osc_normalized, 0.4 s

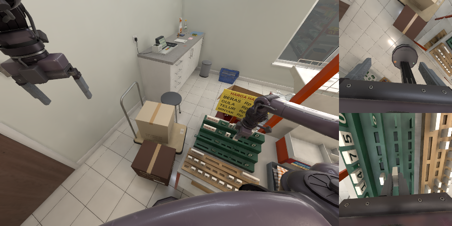R 384 -520 202, 0 1 -100, -76 65 1, 11. L 474 227 596, 0 0 -100, 0 -100 0, 110. Base. Head -14 48. Camera 131 -21 828, 65 -16 -74, -24 -97 0

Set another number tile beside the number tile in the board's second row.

[0.200, -0.170, -0.201, -0.005, -0.003, 0.000, 1.00, 0.003, -0.001, 0.000, 0.000, 0.000, 0.000, -1.00, 0.000, 0.000, 0.000, 0.000, 0.000]
